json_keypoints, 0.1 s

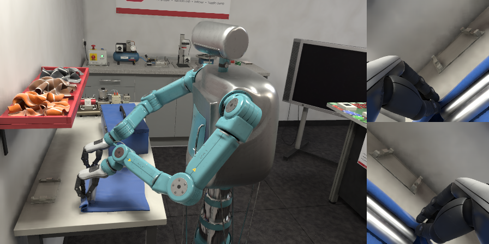R 559 -128 49, 24 -1 -97, 97 -1 24, 0, tips 14 36 125, 22 51 126, 4 51 126. L 562 78 48, 24 0 -97, -97 1 -24, 0, tips 15 -36 125, 21 -50 126, 5 -50 126. Base. Camera 441 1133 768, -21 -91 -37, -98 20 6
{"right": {"points": [529.8, -127.0, 165.8, 549.2, -128.0, 46.9, 568.7, -128.2, 51.8], "thumb": [14.0, 35.9, 124.8], "index": [21.9, 51.4, 125.9], "middle": [3.8, 50.6, 125.9]}, "left": {"points": [533.6, 77.3, 164.9, 552.4, 77.7, 45.9, 571.8, 77.5, 50.7], "thumb": [14.6, -36.3, 125.2], "index": [21.3, -50.4, 125.7], "middle": [4.6, -50.2, 126.1]}, "base": [0.0, 0.0, 0.000]}

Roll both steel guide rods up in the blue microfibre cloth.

{"right": {"points": [515.0, -127.2, 164.8, 538.8, -128.3, 46.7, 558.0, -128.6, 52.3], "thumb": [17.1, 54.8, 118.2], "index": [19.9, 38.2, 120.3], "middle": [4.2, 44.5, 123.0]}, "left": {"points": [518.8, 77.1, 164.9, 541.9, 77.3, 46.7, 561.1, 77.1, 52.2], "thumb": [16.4, -56.3, 118.2], "index": [19.7, -37.8, 120.8], "middle": [4.9, -43.6, 122.8]}, "base": [0.1, 0.0, 0.000]}
